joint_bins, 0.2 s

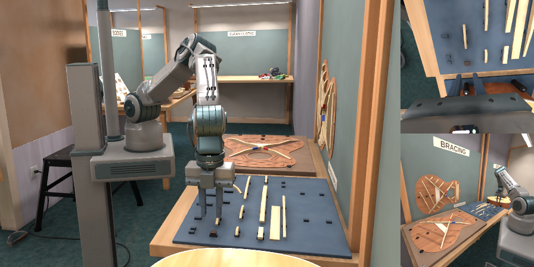R joints 51 55 -39 77 36 62 12, 239 -587 87, 0 2 -100, 95 -30 0, 26. Torso joints 564. Base. Camera 134 -1399 482, 10 97 -24, 99 -11 -3

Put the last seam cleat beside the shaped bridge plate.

130 130 128 124 128 130 129 60 128 128 128 128
